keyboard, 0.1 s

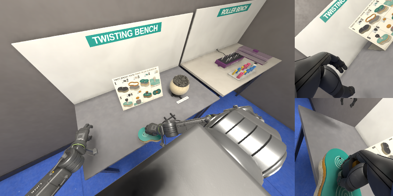R 25 667 214, 0 100 0, -90 0 44, 22, tips 13 30 102, 18 66 106, 3 63 104, -11 68 102, -23 70 92. L -345 598 203, -17 90 40, 16 43 -89, 41, tips 12 -12 104, 20 -66 106, 5 -67 105, -8 -34 55, -18 -33 50. Base. Head -31 52. Camera 790, 0 79 61, 100 0 0

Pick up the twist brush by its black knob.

R> x15 ring 0 -2 0 B 0 -3 0.0
